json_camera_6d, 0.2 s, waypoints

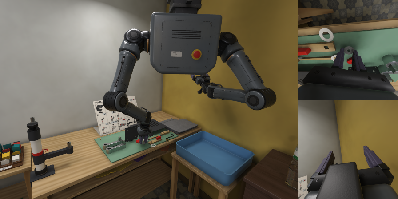R 389 -205 1209, -9 -62 78, 100 -6 7, 94. L -45 313 1130, -10 89 45, -94 7 -35, 27. Base. Camera 1394, 2 -97 -26
{"right": {"position": [0.389, -0.205, 1.209], "rotation": [0.002, -0.785, -0.619, 0.996, -0.057, 0.075], "gripper": 0.094}, "left": {"position": [-0.045, 0.313, 1.130], "rotation": [0.338, 0.452, -0.826, -0.936, 0.066, -0.347], "gripper": 0.027}, "base": [0.000, 0.000, 0.000]}

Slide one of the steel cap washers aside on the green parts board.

{"right": {"position": [0.389, -0.205, 1.209], "rotation": [0.002, -0.785, -0.619, 0.996, -0.057, 0.075], "gripper": 0.094}, "left": {"position": [-0.043, 0.316, 1.124], "rotation": [0.346, 0.391, -0.853, -0.935, 0.073, -0.346], "gripper": 0.021}, "base": [0.000, 0.000, 0.000]}
